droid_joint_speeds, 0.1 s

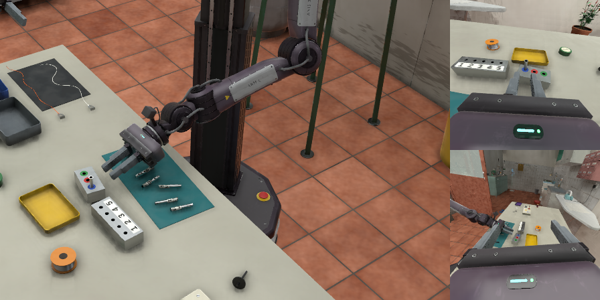R joints -34 74 37 92 -45 57 -145, 490 -400 343, 52 84 -17, 85 -49 20, 110. L joints 20 11 -57 75 8 -13 -154, 584 -106 57, 76 -55 -35, -59 -81 0, 23. Torso joints 792. Camera 1813 402 1214, -76 -15 -63, -24 97 6

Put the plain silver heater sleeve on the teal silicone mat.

[0.00, 0.00, 0.01, 0.00, -0.01, 0.00, 0.00, 0.00, 0.20, -0.29, -0.02, -0.50, 0.00, 0.18, 0.02, 0.79, 0.000]
